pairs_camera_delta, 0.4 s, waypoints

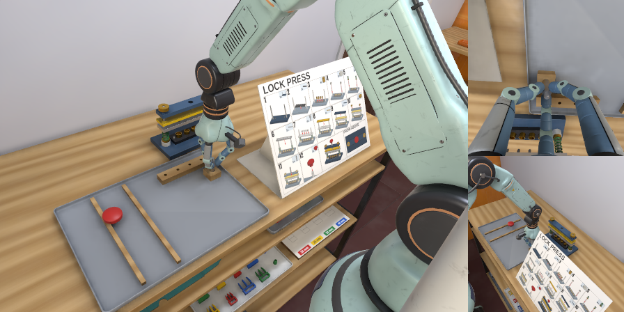R -56 13 844, -8 76 64, -97 8 -22, 10, tips 0 -12 147, 12 7 146, -12 7 146. Base. Camera 612, 9 -76 -64

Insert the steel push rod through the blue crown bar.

position x=-2 y=-48 z=-22 rotation rx=-0.5 ry=+0.0 rz=+0.4 grip=-10 thumb thumb_x=+0 thumb_y=+5 thumb_z=-2 index index_x=-6 index_y=-4 index_z=-3 middle middle_x=+5 middle_y=-4 middle_z=-3 | base forward=+0 left=+0 turn_left=+0.0
